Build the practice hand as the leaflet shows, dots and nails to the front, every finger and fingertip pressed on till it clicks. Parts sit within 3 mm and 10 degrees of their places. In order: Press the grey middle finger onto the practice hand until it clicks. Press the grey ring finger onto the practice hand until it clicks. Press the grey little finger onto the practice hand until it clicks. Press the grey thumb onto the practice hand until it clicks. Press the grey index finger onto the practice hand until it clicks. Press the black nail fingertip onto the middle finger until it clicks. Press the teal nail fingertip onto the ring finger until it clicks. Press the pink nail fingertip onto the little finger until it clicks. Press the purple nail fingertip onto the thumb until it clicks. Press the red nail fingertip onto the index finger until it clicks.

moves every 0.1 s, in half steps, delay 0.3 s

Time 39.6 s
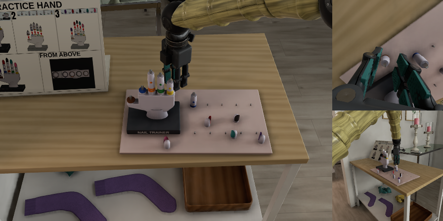C548 R507701462500600500560500420033e577582385

R499516502
R498526499
R500530500
R500528500
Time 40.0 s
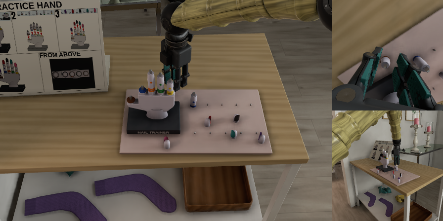C548 R507703463500600500564500423033e577584386

R500522500
R500514500
R500506500
R501502498
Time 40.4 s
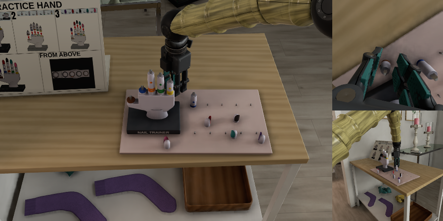C548 R507709463501600500564500423033e576587388

R498502499502500501468
R498500499
Re509504505
hold
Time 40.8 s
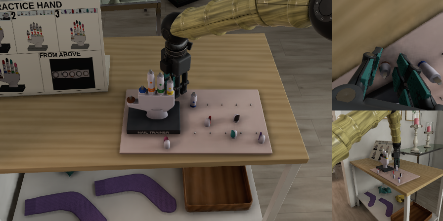C548 R507710463500600501564500423032e575587388

R502500501
hold
hold
R500486500
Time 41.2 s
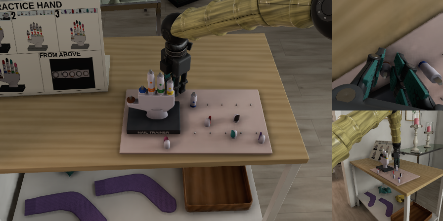C548 R507710463500600501564500423021e577587388

R500468500
R501438498
R499414496500496500500
R490400491498480499500
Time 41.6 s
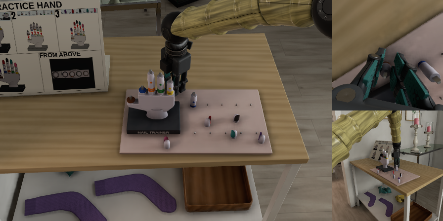C548 R507707463500600501564500423021e577586387

R480398485498460499500e524466485
R473410481500442500500e526474490
R469424478500428500500e525484495
R464432474500420500500e520492498
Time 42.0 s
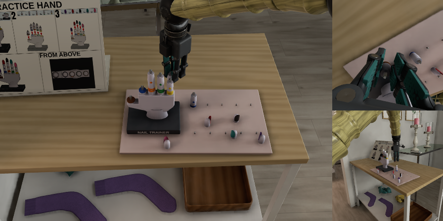C548 R505687461500600501575500433021e581577383

R460438473500420500500e515496500
R457442470500420500500e510498501
R454446466500420500500e504500501
R451452463500420500500e497504501
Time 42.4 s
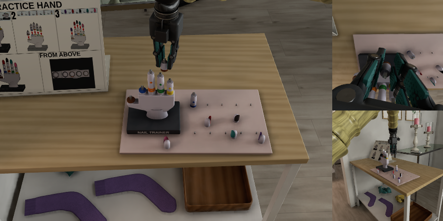C548 R498673457499600501597501477021e584574382

R446458460500420500500e493508502
R442468456500418500500
R439482455498418499500
R441504456498420499500
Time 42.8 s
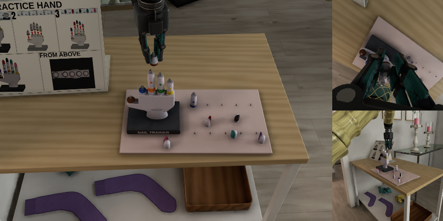C548 R487661448499600500591501542021e585575382

R445528462499420502500e479534519
R459552470499420502500e487546527
R471568480499424502500e490550530
R481576486499438502500e495546528
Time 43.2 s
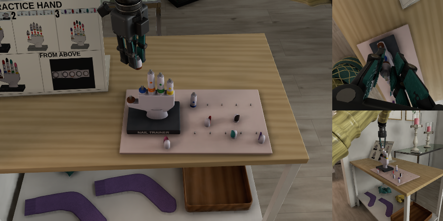C548 R474661439499600499550502587021e579579384

R490574491500456500500e495542523
R495556496500476500500
R498536499500490500500
R501516498
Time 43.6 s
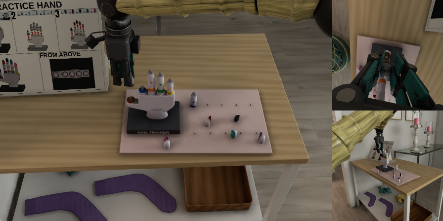C548 R470676436499600497506503600021e578589390

hold
R500498500
hold
hold
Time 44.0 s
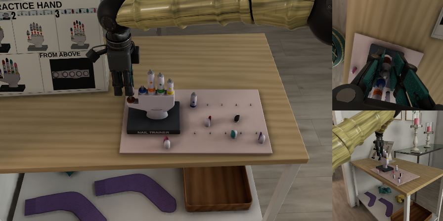C548 R470681436499600497501503600021e577592391

R500502500500498500500
R498504499
R498506499
R501508498
R501508498
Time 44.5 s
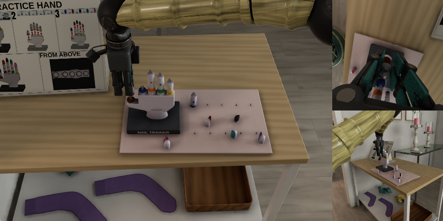C548 R470681436499600497500503600021e577592391

R500508500
R500508500
R500510500
R501512498
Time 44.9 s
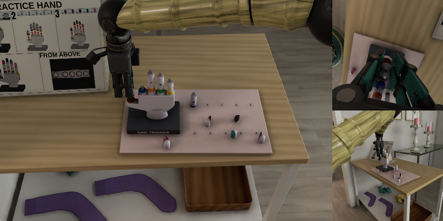C548 R470683436499600497500503600021e577593391

R501514498
R500516500
R498518499
R498518499
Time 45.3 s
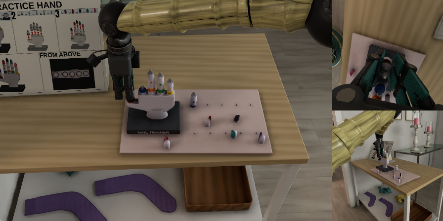C548 R470686436499600497500503600021e576593391

R500522500
R500522500
hold
R500514500
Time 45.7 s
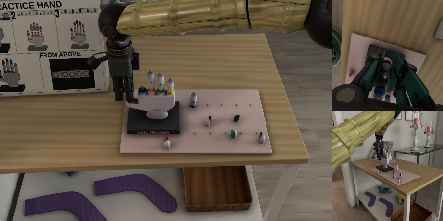C548 R470687436500600498501502600021e576594392

R500506500
R500500500
R500496500
R500494500
hold
